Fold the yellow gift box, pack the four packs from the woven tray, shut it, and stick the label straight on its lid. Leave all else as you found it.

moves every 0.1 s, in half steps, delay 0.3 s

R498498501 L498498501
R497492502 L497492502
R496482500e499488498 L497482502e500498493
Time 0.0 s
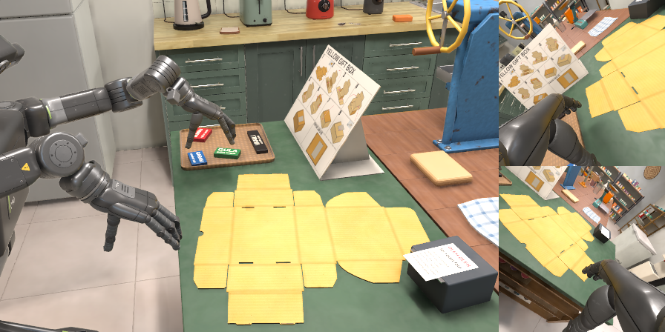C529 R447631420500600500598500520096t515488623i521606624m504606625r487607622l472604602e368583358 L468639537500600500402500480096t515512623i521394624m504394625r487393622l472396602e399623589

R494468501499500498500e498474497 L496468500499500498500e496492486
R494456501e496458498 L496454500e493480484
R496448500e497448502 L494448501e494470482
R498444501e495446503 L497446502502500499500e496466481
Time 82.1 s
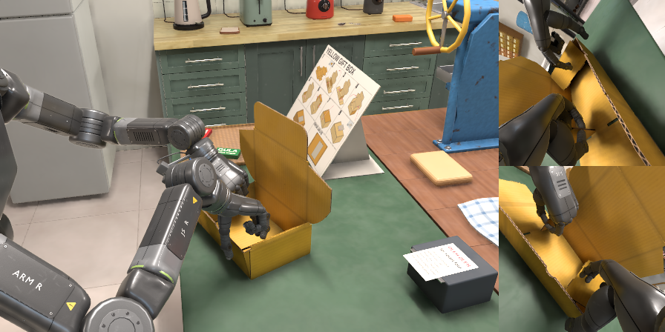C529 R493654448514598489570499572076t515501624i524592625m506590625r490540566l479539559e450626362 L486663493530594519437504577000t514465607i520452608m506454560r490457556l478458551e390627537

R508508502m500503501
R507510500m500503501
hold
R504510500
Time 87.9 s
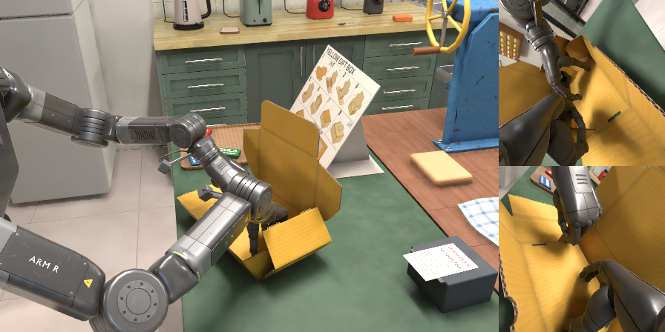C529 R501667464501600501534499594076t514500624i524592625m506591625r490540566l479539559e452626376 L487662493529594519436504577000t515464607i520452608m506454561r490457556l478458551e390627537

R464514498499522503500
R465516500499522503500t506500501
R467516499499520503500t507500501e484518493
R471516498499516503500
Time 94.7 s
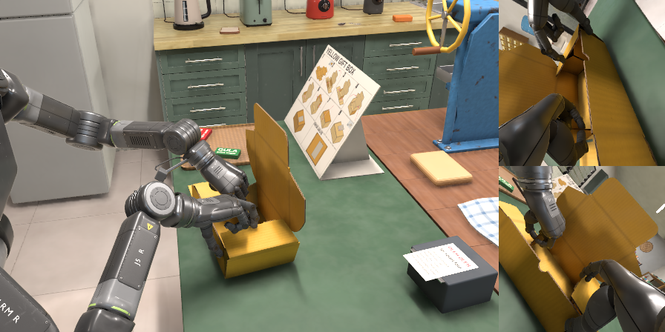C529 R487651448536593508571467562077t515500624i524592626m506592625r490540566l479539560e437639356 L487663493536591522437507577000t514465607i520452607m506454560r490457556l478458551e388629537

R509532499483508522500t499506500m501502503
R507534496488504514500m501503504
Rt498507500m501505505
Rm501505506
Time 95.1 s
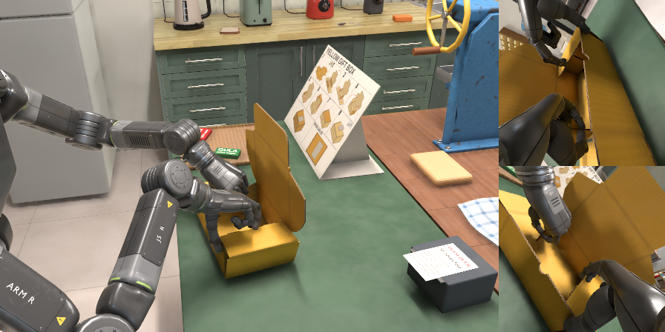C529 R488650450521598495576487564076t517500625i524592626m506590622r490540566l479539560e444634364 L487663493537591522437507577000t514465607i520452607m506454560r490457556l478458551e388629536

R505536492494502510500t497507500m501506506
R504532491501502506500m501507506
R503528489511500498500t497508501m501508506
R503524489516500495500m501508505
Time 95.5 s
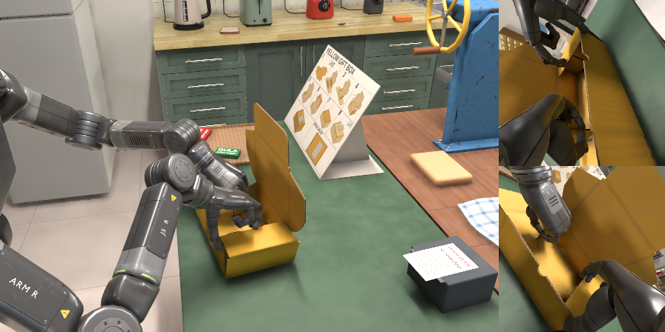C529 R488650450520598494577489563076t517500624i524593626m506589622r490540566l479539560e445633366 L487663493537591522437507577000t514465607i520452607m506454560r490457556l478458551e388629536

R503518489518500494500m501507503
R501512490520500490500m501505501
R501502490522500489500t499502500
R503496489524510490500m500499499
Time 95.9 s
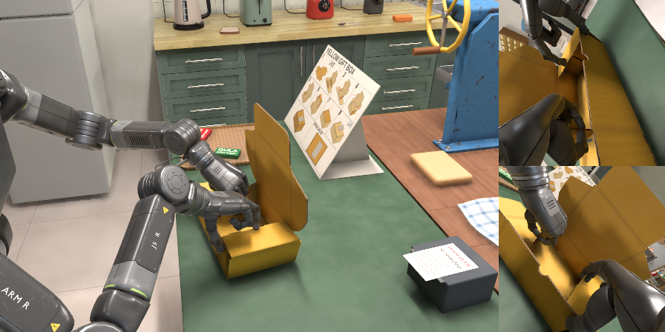C529 R488650449525597504575478562074t515504625i524593626m507593628r490540566l479539560e441636360 L487663493536591522437507577000t514465607i520452607m506454560r490457556l478458551e388629536

R505496485523520491500t499501500m499497498
R506496483524526493500m499496498
R507496484524528493500t498500500m499496498
R505498488515530494500m500497498
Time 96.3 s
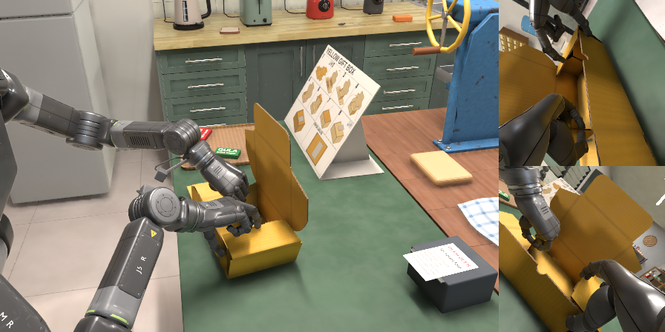C529 R488650447533592519574462555076t515504625i524593626m507598628r490540566l479539560e433640352 L487663493536591522436507577000t514465607i520452607m506454560r490457556l478458551e388629537

R506502490506534494500t498500500
R504502491501536495500t499500500i500499500
R504502491499536494500t499500499e478520546
R504502491499536494500
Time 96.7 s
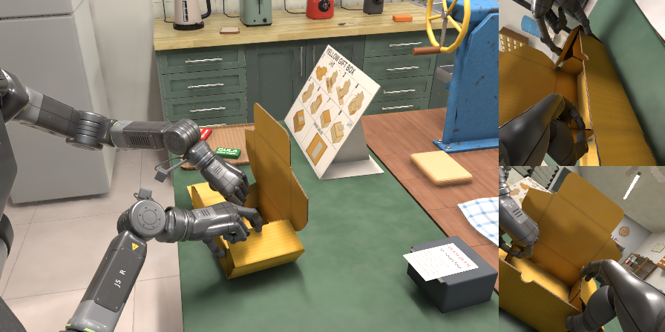C529 R488649444543587525581451532075t515503625i524593625m506593626r490540566l479539560e423647354 L487663493536591522436507577000t514465607i520452607m506454560r490457556l478458551e388629537

R504502491500534496500
R503502493500532500500t500501500e497504541
R505504492499532505500i499499500e515496537
R508502493500530507500m500499501e515496540
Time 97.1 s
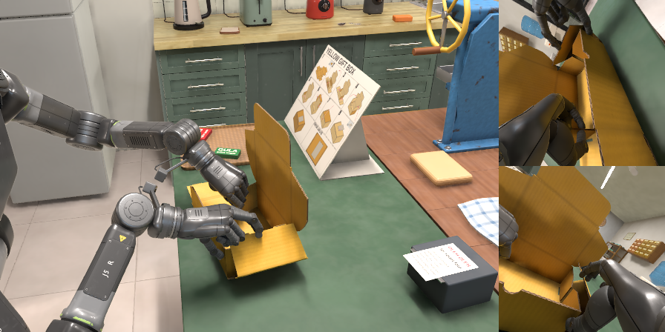C529 R489649441552584513584447510077t514501624i524593625m507593625r490540566l479539560e418651363 L487663493536591522437507577000t514465607i520452607m506454560r490457556l478458551e388629537

R506504494500530507500m500498501e504498546
R505504492498530508500t501502501e501498548
R505504492498530508500m500496500
R505504492498532508500t501503501
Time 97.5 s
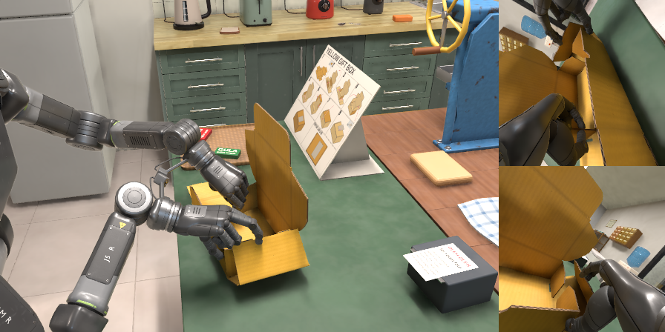C529 R489649439552586501585449490078t514500624i524592625m506594625r490540566l479539560e419652372 L487663493536591522437507577000t514465607i520452607m506454560r490457556l478458551e388629537

R503504493499530510500m500495500
R509508495501518521500
R512510497502504527500m500494499
R511508503500490519500t502503500i499502499
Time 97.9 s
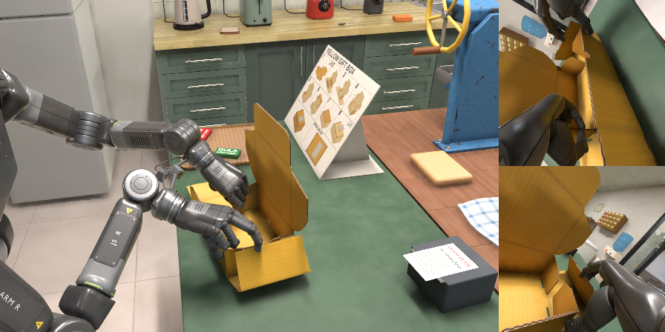C529 R489650437546588489584453472078t514500624i524591626m506595626r490540566l479539560e419651382 L487663493536591522437507577000t514465607i520452607m506454560r490457556l478458551e388629537

R509502507496482505500
R508500509493478497500i499505500m501496500
R506500510491476493500i499505500
R504498514491472493500i499506499
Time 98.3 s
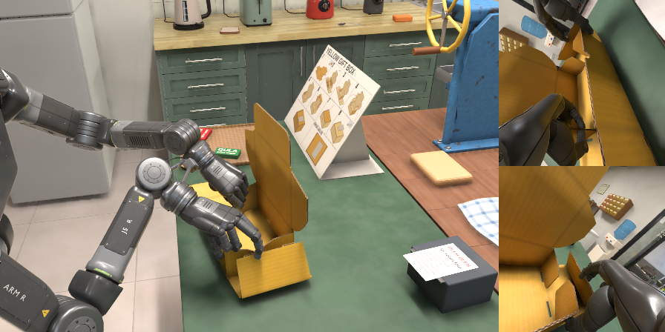C529 R489651437532594488588466468074t514502624i524589625m505592625r490540566l479539560e420650388 L487663493537591522437507577000t514465607i520452607m506454560r490457556l478458551e388629537

R504500514490472494500i499506499m502497500e511498468
R504500514492472495500t502500500i500506499m502498500e513498467
R502500515492470495500i500506500
R502500515492470495500i500504500m502499501
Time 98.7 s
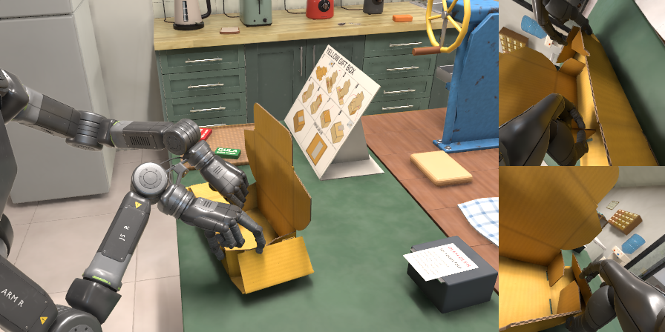C529 R490651438537592488591461485072t515503624i523590625m505591625r490540566l479539560e421650383 L487663493536591522436507577000t514465607i520452607m506454560r490457556l478458551e388629537

R501500513493472497500t502501501i500498501m501501501
R501500513495472499500
R501502513496472500500t503501501i500497500m500502500
R500502512497470502500
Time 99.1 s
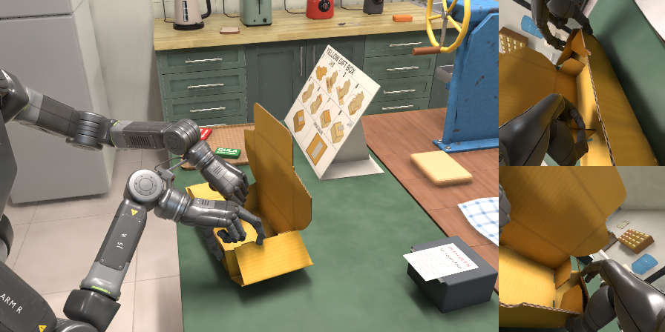C529 R490650441543590490590458507076t514501624i523596625m507589625r490540566l479539560e423650376 L487663493536591522436507577000t514465607i520452607m506454560r490457556l478458551e388629537

R500502512498466501500
R500502512499468503500t502503500m500501500e504496467
R500502512499472505500
R501502509499482503500
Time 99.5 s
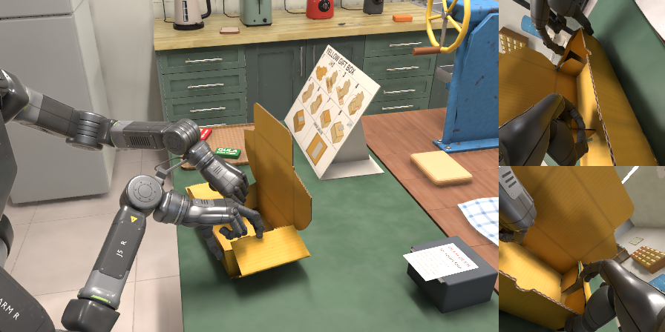C529 R489650444545589496587458527077t515500625i523593625m507591626r490540566l479539560e425649370 L487663493536591522436507577000t514465607i520452607m506454560r490457556l478458551e388629537

Rt501503500
Rm500501499
Rt500503500
Rt500503500
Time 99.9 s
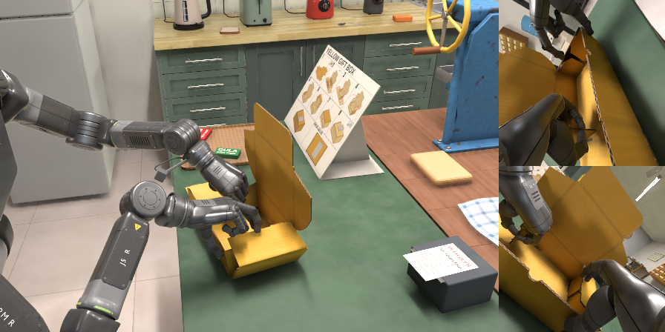C529 R488650446543590504580460544077t516500625i523593625m507592626r490540566l479539560e426648364 L487663493536591522436507577000t514465607i520452607m506454560r490457556l478458551e388629537

Rm499499500
R496500498501498502500
R474494483502490503500t500503500
R457484470504484502500
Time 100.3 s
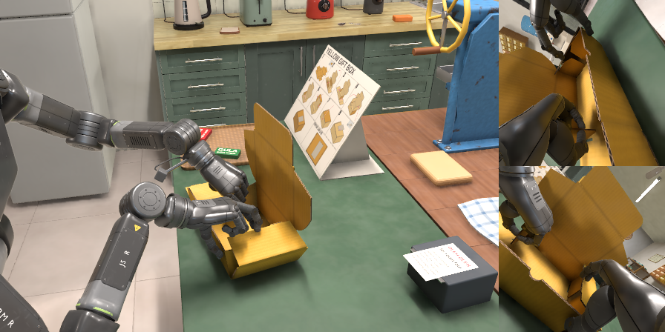C529 R488650446544590504580459544077t516501624i523593625m507593625r490540566l479539560e426648364 L487663493536591522436507577000t514465607i520452607m506454560r490457556l478458551e388629537

R463462469504486502500t499499500m500499501
R484442470504492502500t499498500
R514442461504500502500
R538458450502504503500
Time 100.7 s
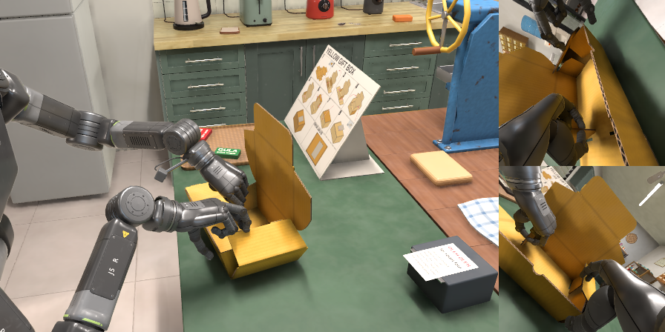C529 R481648442542590509577459549074t516504624i523593625m506593625r490540566l479539560e424648358 L487663493536591522436507577000t514465607i520452607m506454560r490457556l478458551e388629537

R554480435502506503500t500499500e517470446
R562502428502506503500
R557530431502506503500
R545552443500506504500
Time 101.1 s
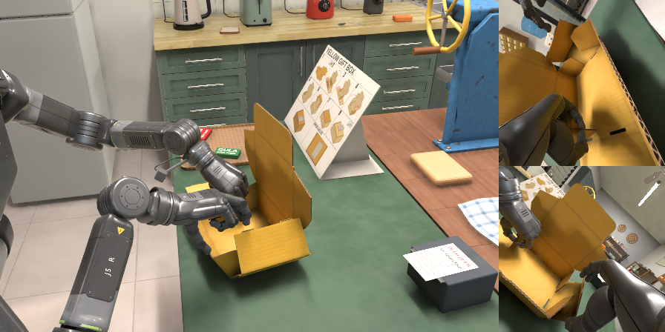C529 R484637433541591512577459549075t515502624i523593625m506592626r490540566l479539560e427644352 L487663493536591522436507577000t514465607i520452607m506454560r490457556l478458551e388629537

R531568458500506507500
R517570478499506510500
R503564498498508508500
R490550515500510507500
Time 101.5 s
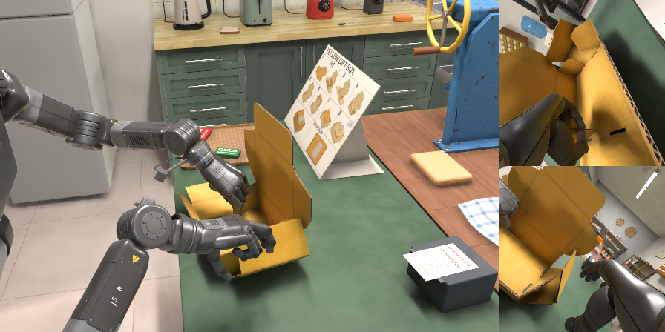C529 R495644419538592511581461545076t515501624i523593625m506592626r490540566l479539560e425640339 L487663493536591522436507577000t514465607i520452607m506454560r490457556l478458551e387629537

R478524534502516508500
R471506545503524510500
R470496551503526510500
R471494550505524509500i501499500
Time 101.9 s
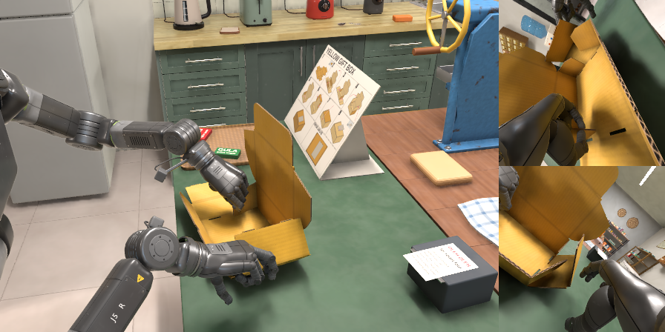C529 R494656419533594509585466539076t515501624i523593625m506592626r490540566l479539560e420643339 L487663493536591522436507577000t514465607i520452607m506454560r490457556l478458551e387629537

R479492547505524509500
R484492544503526510500
R488492542503526510500i501498501e511506573
R493492539502522508500i502498501e524494553
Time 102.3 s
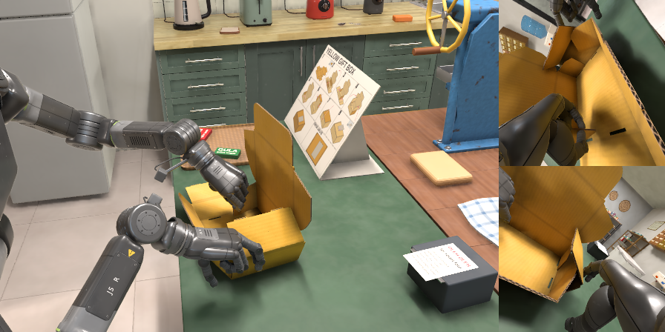C529 R487655428529595507593470521077t515501624i523594625m506592626r490540566l479539560e418650354 L487663493536591522436507577000t514465607i520452607m506454560r490457556l478458551e388629537

R510494529e538484524
R526496520i502498500e546478503
R533498516e546476496
R535498516i503501500e534480503
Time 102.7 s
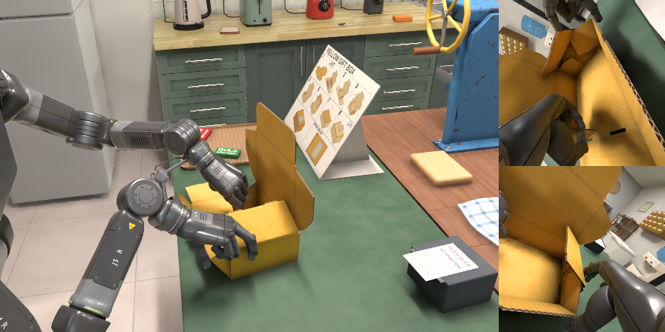C529 R484653436525597505597475504076t515501624i523592626m506592626r490540566l479539560e420651369 L487663493536591522436507577000t514465607i520452607m506454560r490457556l478458551e388629537

R536498518e525486511
R533498516i503502500e517490513
R521498511500498500500t501502501i503502500e510494506
Rt501503501i503503500
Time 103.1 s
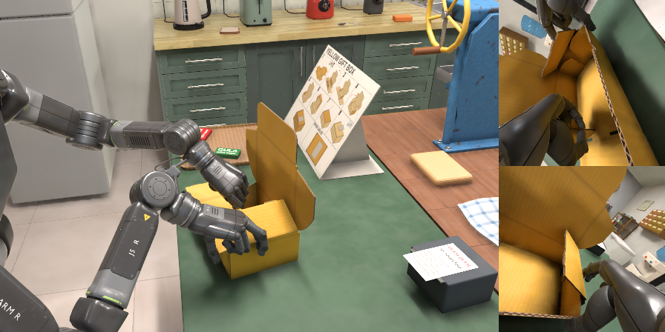C529 R490653439524597504597476503076t515500624i523590626m506592626r490540566l479539560e428647370 L487663493536591522436507577000t514465607i520452607m506454560r490457556l478458551e388629537

Ri503503499
Rt502504500i502503499
Ri502503499
R506498506501496497500t503503500
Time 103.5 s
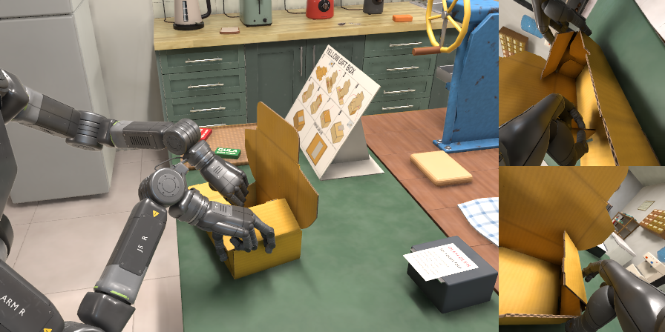C529 R493652440524597504597476503077t514500624i524591626m506592626r490540566l479539560e430646371 L487663493536591522436507577000t514465607i520452607m506454560r490457556l478458551e388629537

R507496508497492490500i502503500
R508494509493490484500
R506492510491492477500
R503492512490492476500
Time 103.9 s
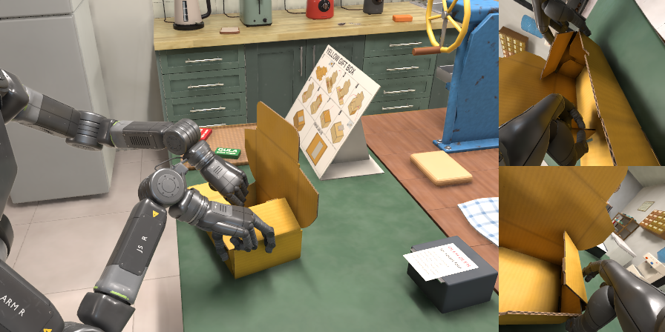C529 R493652440525597504597475504076t514501624i524592625m506592626r490540566l479539560e430646371 L487663493536591522436507577000t514465607i520451607m506454560r490457556l478458551e387629537

R502494515488488479500 L492542498499502505500
R501496518485480483500
R501498518485472490500t501503501
R498498520489466497500i504501500
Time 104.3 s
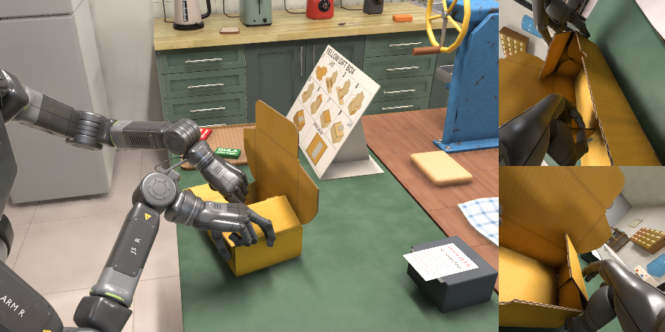C529 R494651441539592499592462511077t515501624i523594625m506592626r490540566l479539560e430646369 L487663494536591522436507577000t514465607i520451607m506454560r490457556l478458551e387629537

R497500523492460502500 L492542495
R495500524496458505500
R495502526496458509500t499502500i508500500e525476464
R494504529494460513500i509501499
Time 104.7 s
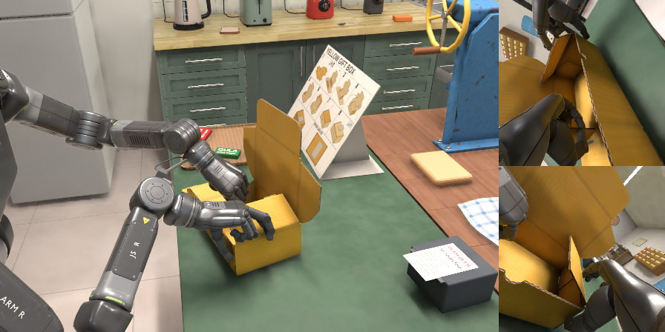C529 R494651442543590497586459529076t516502625i520594625m506592626r490540566l479539560e432644366 L487663493536591522436507577000t515465607i520451608m506454560r490457556l478458551e387629537

R495506531490462518500t499500500i510504499
R496510528487466522500t499498500i510507499
R493514527484472524500t499498499i511508499
R499514517482482520500i509505499 Lt503480489i503513489
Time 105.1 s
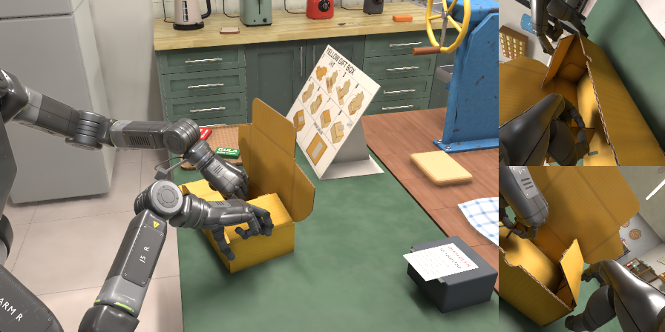C529 R494651444538593503579466551071t516504625i519587625m506592626r490540566l479539560e436640359 L487663494536591523436507576000t516466607i519450608m506454561r490457556l478458551e387629537

R502502503490490511500i501501500 Lt503481489m500500501r500501501l501501501
R497500499t500499500i497499501 Lt502484491i502511491m500500502
Ri496499501 Lt502486492i502510492m500500503r500501502l501501502
R498498497500500500500i496499501 Lt503484490i503512490
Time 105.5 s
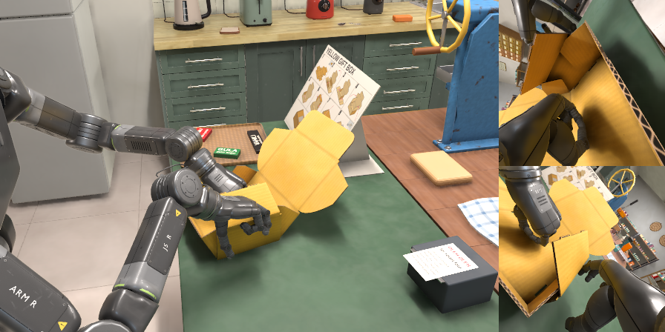C529 R493653449524597498574484565077t515502624i530595624m506592626r490540566l479539560e442635361 L487669493534592521436506577000t517461606i520452607m506455562r490457556l478458551e387630536

Ri498499500 Lt503483489i503514489
Ri498499500 Li503514489m500500498r500499498l500499499
R500500500 Lt502487492i502510492m500500497l500499498
Ri499500500 Lt502491494i502506494r500499498
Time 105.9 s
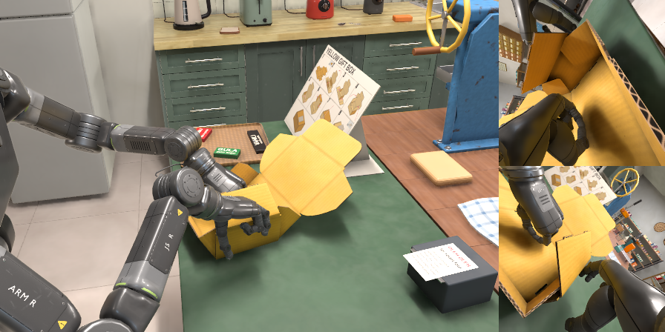C529 R493653448523597498574484566077t515501624i525593626m506592626r490540566l479539560e443635361 L486669493534592521437506577000t517460606i520451607m506455565r490458558l479459553e386630536

R499500498 Lt501495496i501503497m500499497r500499498l500499498
Lt501498498i501501499r499499498
Lt500501499i500499500m500499499
R499498498 L497498499i500499500m500501503r500501502l501501502
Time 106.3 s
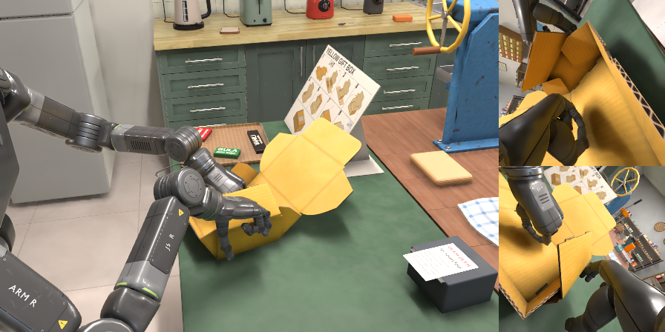C529 R493654448523597498574484566076t515501624i524592625m506592626r490540566l479539560e443635361 L486669493534592521437506577000t517460606i519450607m507455562r490457556l478458551e386630536

R508476482499496503500 L488492512492496507500m500501505r500502504l501502503
R521446457500488507500 L473486530482488517500t500498499i500501499m500501505r500502504l501502504
R523418465499482510500 L465484539475484524500t502489494i502509494m500501504r500501503
R512404497499482510500 L464490538473484525500t504480487i504516487m500500501r500500501
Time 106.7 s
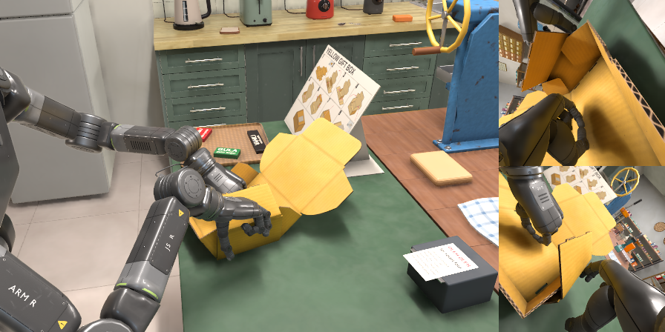C529 R493654448522597498573485566076t515501624i523592625m506592626r490540566l479539560e443635361 L486669493534592520437506577000t517462605i520449607m506455563r490457556l478458551e386630536

R500408531499482510500 L467498538472484524500t504481487m500500497r500499498l500499498
R489422548499482510500 L470506539473484525500t503486490i504512491m500500497
R477448567499482510500 L479504527481488518500t502491493i503508494m500500497r500499497
R468474584499482510500 L490500511t501495497i502504498m500500497r500499498l500499498
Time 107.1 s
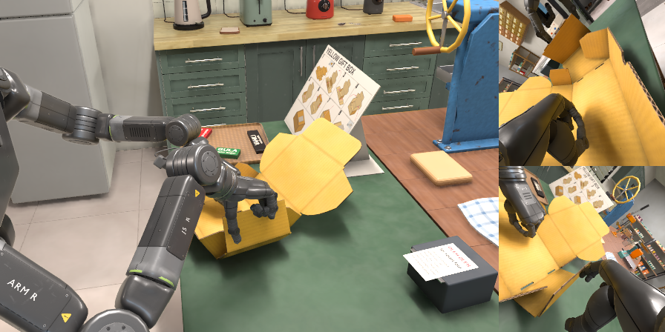C529 R497637444516599499566490575076t515501624i523592625m506592626r490540566l479539560e450626358 L479667501516598506427507568000t517460605i520450606m507456567r490458559l478460554e383627541

R464498589499482510500 Lt501500499i501500500r500499498l500499498
R467512585498484508500 L499498498500500500500t500502500i500498501m500499499
R469538574500484507500 Lm500500502r500501501l501501501
R474562562501482509500 Lt500500499i499500500m500500504r500501503l501501503
